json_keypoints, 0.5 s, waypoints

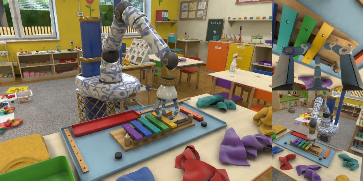R 558 -53 67, -1 -1 -100, 17 98 -1, 42, tips 0 -29 146, 25 15 147, -25 14 147. Base. Camera 1041 -669 466, -70 63 -34, 67 74 1
{"arm": {"points": [559.0, -51.8, 187.4, 552.9, -83.9, 67.7, 563.7, -22.5, 67.0], "thumb": [0.0, -29.4, 146.4], "index": [25.3, 14.6, 147.0], "middle": [-24.8, 14.5, 146.9]}, "base": [0.0, 0.0, 0.000]}

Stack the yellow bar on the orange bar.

{"arm": {"points": [558.5, -51.9, 177.7, 552.4, -83.9, 58.1, 563.2, -22.6, 57.3], "thumb": [0.0, -30.1, 146.5], "index": [25.2, 14.5, 147.0], "middle": [-25.1, 14.5, 147.0]}, "base": [-0.1, -0.1, 0.000]}
